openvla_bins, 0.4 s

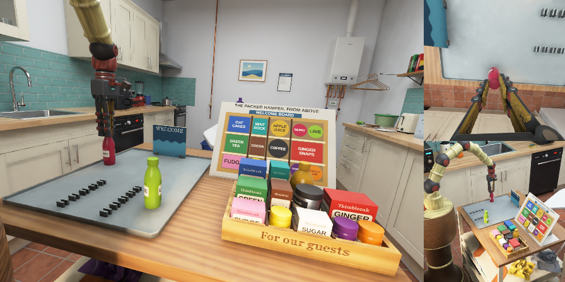R -384 -40 744, -7 97 22, -12 21 -97, 25. Base. Camera 288, 7 -97 -22

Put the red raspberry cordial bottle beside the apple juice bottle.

129 123 127 128 128 128 38 128 128 128
